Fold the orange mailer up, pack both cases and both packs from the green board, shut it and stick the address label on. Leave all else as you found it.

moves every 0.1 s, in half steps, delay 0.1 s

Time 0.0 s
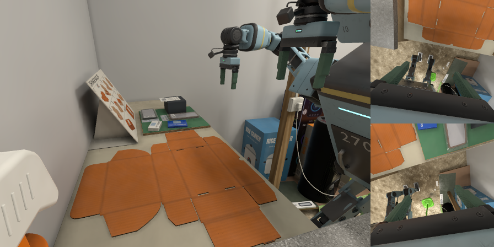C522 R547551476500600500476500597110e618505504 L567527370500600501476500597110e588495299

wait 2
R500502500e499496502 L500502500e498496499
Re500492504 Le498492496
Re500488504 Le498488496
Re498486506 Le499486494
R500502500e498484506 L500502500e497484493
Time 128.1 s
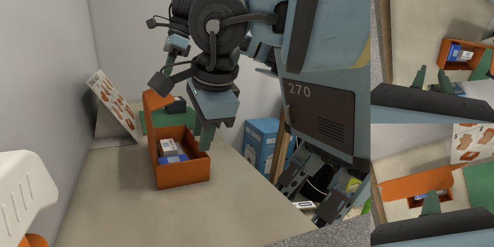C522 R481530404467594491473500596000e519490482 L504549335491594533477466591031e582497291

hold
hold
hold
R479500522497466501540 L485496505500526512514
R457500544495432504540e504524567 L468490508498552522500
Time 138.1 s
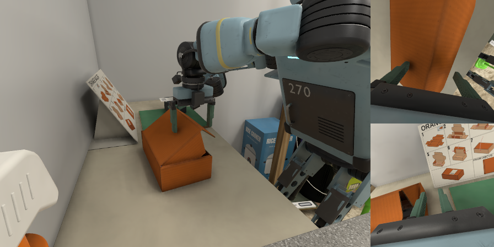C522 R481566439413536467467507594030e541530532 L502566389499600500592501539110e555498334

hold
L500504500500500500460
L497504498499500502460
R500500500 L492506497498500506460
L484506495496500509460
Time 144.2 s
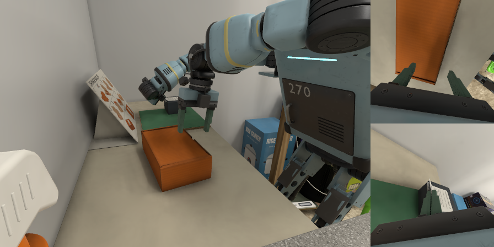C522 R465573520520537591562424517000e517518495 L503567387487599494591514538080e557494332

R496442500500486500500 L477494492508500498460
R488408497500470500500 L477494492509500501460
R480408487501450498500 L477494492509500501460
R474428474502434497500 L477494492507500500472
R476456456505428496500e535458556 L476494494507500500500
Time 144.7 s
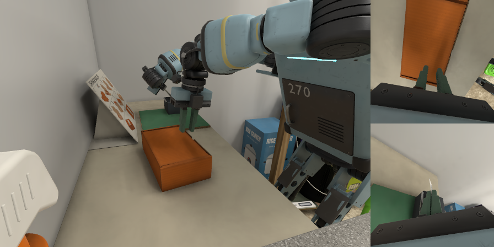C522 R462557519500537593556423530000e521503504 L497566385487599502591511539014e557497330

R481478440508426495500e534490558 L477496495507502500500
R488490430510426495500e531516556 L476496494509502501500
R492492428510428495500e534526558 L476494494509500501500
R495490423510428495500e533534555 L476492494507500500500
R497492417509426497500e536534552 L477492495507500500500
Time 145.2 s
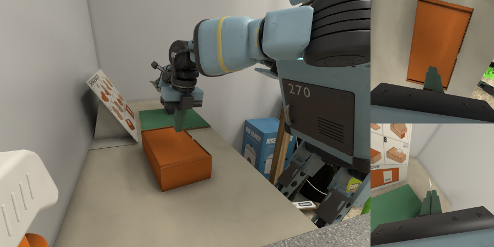C522 R458550503441532574522418553000e531501520 L490564383487599509592508539000e556500329

R500500405510426499500e530528541 L478498493508500498500
R504496391509426501500e528522535 L476490494509500501500
R511500381509426501500e524522530 L478496493507500500500
R515502378508426503500e519516522 L478496493507500500500
R518502376505426503500e515504517 L478494493507500500500
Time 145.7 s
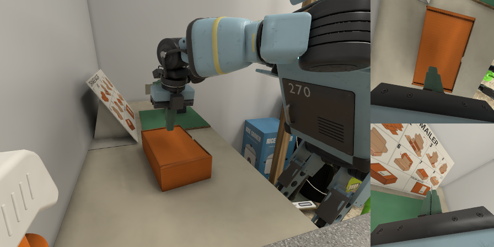C522 R459548475407528522485413547000e538509531 L484563381488598517592505539000e556503331

R527504374503424502500e512502510 L480496494507500500500
R533506376503424502500e509502508 L482496495507500500500
R539506377503424502500 L483494496
R542510380502424501500 L486500496504500500500
R547510380501426503500 L486496496504500500500
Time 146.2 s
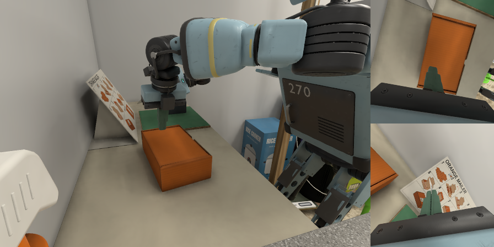C522 R468549441413525457462411524000e541509533 L479561380488597523592502539000e555506333

R550520382502426501500 L486496496504500500500
R552528386500428500500 L488496497504500500500
R552536393499432497500 L488498497
R549540406501438498500 L489498498503500499500
R541532426501450498500 L492498497
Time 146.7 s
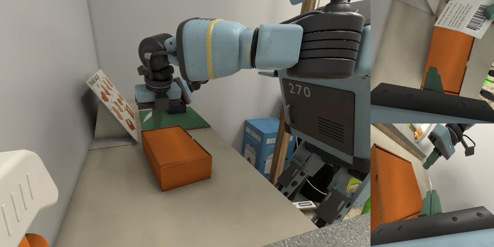C522 R482554410458524412457410495000e534517526 L475560379488596526592501539000e554507336

R529524447499464497500 L492498497503500499500
R516512472499482497500e491536480
R505506492e498518492 L498500499502500501500
R500500500500500500500e501504498
L500498500
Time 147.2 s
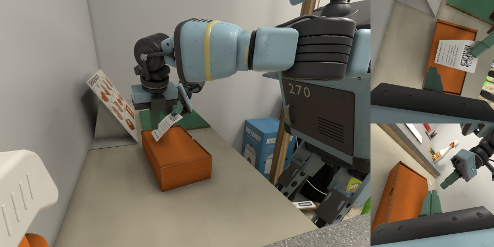C522 R489559399485525405460410483000e530529520 L474560378488595529592500539000e553508338

hold
hold
hold
R501514498501500498500 L499500502
R504530498502500494500 L498502503
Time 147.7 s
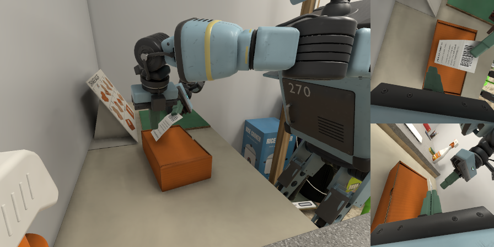C522 R489559398484525404460410483000e530529519 L474560378488595529592500539000e553508338

R507536500503500488500 L497508515
R509532504506500483500 L497512527
R509530504511500476500 L498520537
R509530504513500473500 L499526542
R508528503512500474500 L501532543
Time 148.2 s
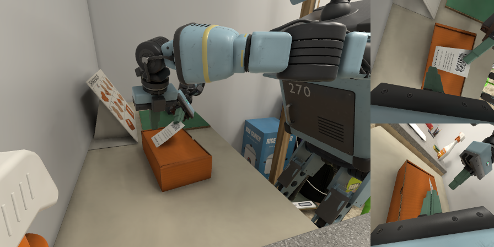C522 R491567399488532406448417478000e529529518 L473562384488595529592500539000e553510342

R503524502510500478500 L503534543
R502518501506500483500 L510536533
R500512500504500491500 L512534522
R500508500503500495500 L508538510e499512497
L502540504e500514504
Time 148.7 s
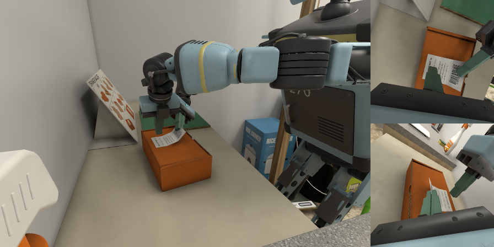C522 R492573399495541409434430472000e527525515 L475572393488595529592500539000e552515347

L500534500e500516504
L500526500e498514503
L500514500
hold
L500510500498502499500
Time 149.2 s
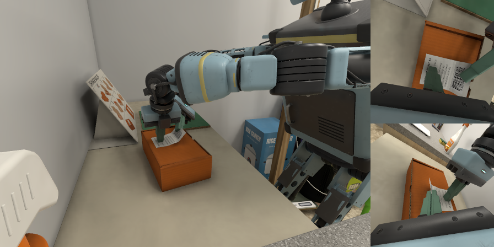C522 R492573399495542409434431472000e526524515 L475578394487595529592500539000e552517347

hold
hold
R500498500498498499513
R503496499
R517496506
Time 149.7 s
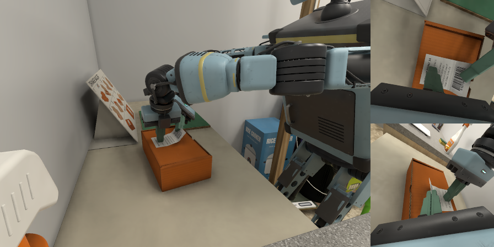C522 R492573399495542409434430472002e526524515 L475578394488595528592500539000e552517348

R530496512 L500508500
R534498517 L500496500
R531494522 L504486500
R509482549 L524484511
R483466577 L543492518
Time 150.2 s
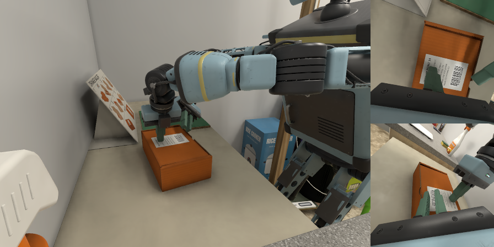C522 R499572403496541409434431472013e529522520 L475577394488595528592500539000e552517347

R472460594 L540512516
R473464590500500500500 L522524510
R482478553 L508520503
R495492516 L502510501
hold
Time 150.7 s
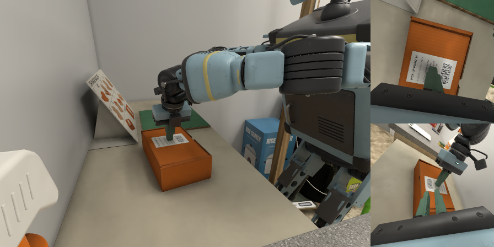C522 R494563423495541409434430472013e540520533 L483579397488595528592501539000e553515339

R498502499 L503508499
L503498499
L506486502
L526484512e504476483
L545492519
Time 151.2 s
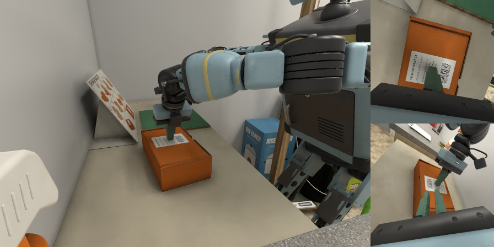C522 R494564423496541409434431472013e540520533 L483578397488595528592500539000e553514338

L540512516
L519524508
L506522502
hold
hold
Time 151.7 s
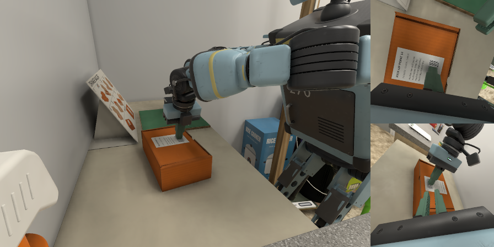C522 R494563423496541409434431472013e540520533 L491579400488595528592500539000e554512334

hold
R492488516500500500540 L502464497501500498540
R485474533500500500540 L505420489501500498540e508452484
R483466541500500500540 L517404463500500500540
R487470539500500500527 L535426435500500500539
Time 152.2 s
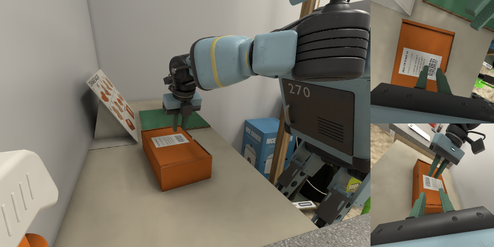C522 R492560428495541409434431472040e542519535 L491568398488595529592500539028e555507332

R485474533 L543446416
R485474531 L544454410e546470411
R487478527 L543460411e552470417
R492482523 L542464417
R492486519 L535470432
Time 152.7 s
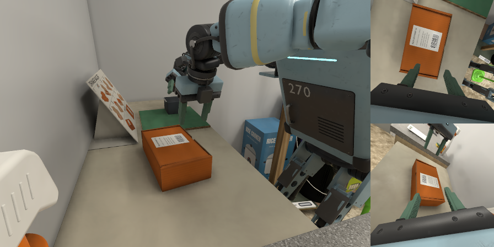C522 R488553436495541409434431472060e546517538 L503554376488595529592500539060e566497310

R492488516 L525478450
R495494508 L512490474
L503498492
R500500500
hold
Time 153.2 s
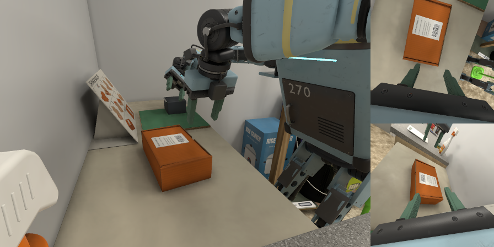C522 R487551439495541409434431472060e547516539 L508550367488595529592500539060e573495301

hold
hold
hold
hold
hold
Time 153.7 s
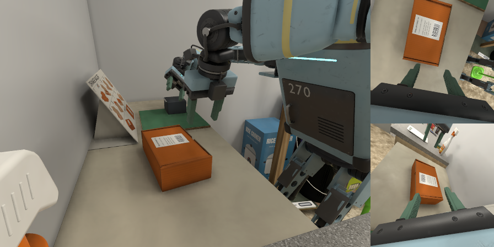C522 R487551439495541409434431472060e547516539 L508550367488595529592500539060e573495301

hold
hold
hold
hold
hold
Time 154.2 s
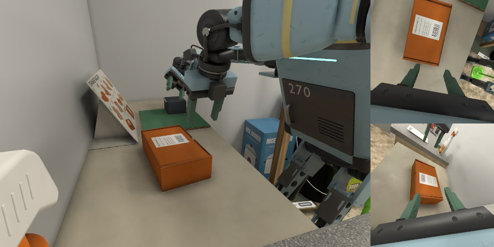C522 R487551439495541409434431472060e547516539 L508550367488595529592500539060e573495301

done
